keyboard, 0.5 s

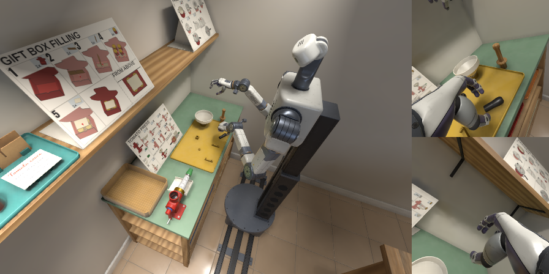R 112 754 1218, -57 79 22, -72 -61 33, 51, tips 15 14 124, 23 80 125, 6 80 125, -10 40 66, -21 39 60. L 207 999 1037, 5 98 21, 60 14 -78, 46, tips 15 -16 124, 24 -78 125, 7 -78 125, -10 -40 65, -21 -39 59. Base. Camera 1891, 5 72 70, 100 -6 0

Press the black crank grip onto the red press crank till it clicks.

R> x1 L> x1 B 1 -18 0.0
